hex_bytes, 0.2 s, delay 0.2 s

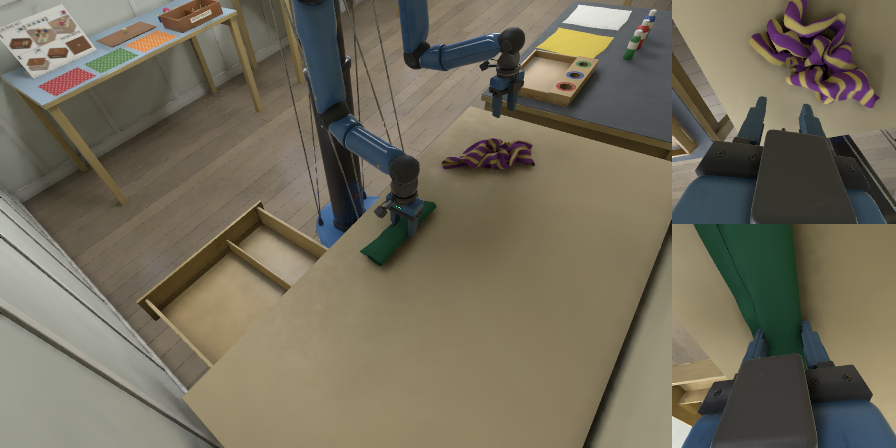R 93 867 747, 0 100 0, 75 0 -66, 47. L 468 757 1131, 8 99 -6, -91 5 -42, 48. Base. Camera 1698, -9 74 67, 99 13 0

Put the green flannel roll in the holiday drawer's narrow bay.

63A7C166E7F98009FC8708008008008008008007BF800800800
